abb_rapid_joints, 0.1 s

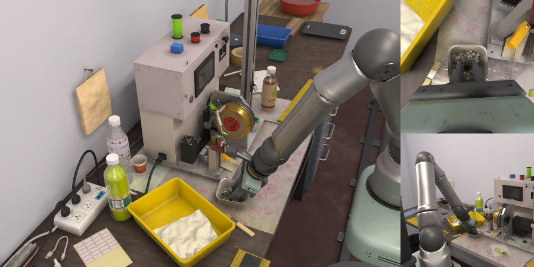R joints 120 -31 144 135 -10 -5 26, 461 159 32, 48 -3 -88, 24 -96 17, 25. Torso joints 429. Camera 156 1010 923, 35 -72 -60, -90 -43 -2
MoveAbsJ [120.4,-30.5,144.4,134.7,-10.4,-4.7,25.9], vmax, fine, tool0;
g_MoveTo 24.6;
Set_torso [428.5];

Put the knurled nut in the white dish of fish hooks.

g_MoveTo 36.7;
